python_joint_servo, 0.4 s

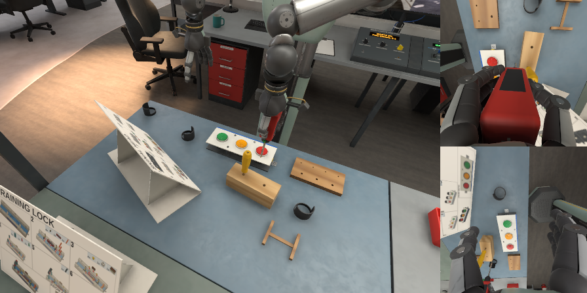R joints 128 53 -123 123 -77 18 -24, 444 -276 318, 0 1 -100, -100 -1 0, 126, tips 0 -73 145, 23 71 147, 0 71 147, -23 71 147. L joints 112 7 -123 76 -69 29 -28, 598 68 272, -4 4 -100, 99 -10 -4, 35, tips 0 27 144, 23 -24 147, 0 -26 147, -23 -22 147. Torso joints 833. Base. Camera 1148 154 759, -62 -28 -73, -44 90 2
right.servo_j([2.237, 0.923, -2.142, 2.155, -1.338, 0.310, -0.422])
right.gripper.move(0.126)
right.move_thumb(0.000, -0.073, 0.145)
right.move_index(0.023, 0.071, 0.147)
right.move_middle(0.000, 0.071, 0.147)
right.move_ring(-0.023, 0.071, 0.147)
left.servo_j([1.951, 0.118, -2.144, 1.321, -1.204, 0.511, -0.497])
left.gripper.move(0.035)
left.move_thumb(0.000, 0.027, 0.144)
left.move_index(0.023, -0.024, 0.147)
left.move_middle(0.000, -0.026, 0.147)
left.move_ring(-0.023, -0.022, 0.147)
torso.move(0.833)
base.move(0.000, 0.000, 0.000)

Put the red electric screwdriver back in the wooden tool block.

right.servo_j([2.237, 0.924, -2.142, 2.157, -1.338, 0.309, -0.420])
left.servo_j([1.860, 0.034, -2.295, 0.995, -1.163, 0.618, -0.731])
left.gripper.move(0.020)
left.move_thumb(0.000, -0.010, 0.125)
left.move_index(0.023, -0.003, 0.140)
left.move_middle(0.000, -0.003, 0.139)
left.move_ring(-0.023, -0.002, 0.139)
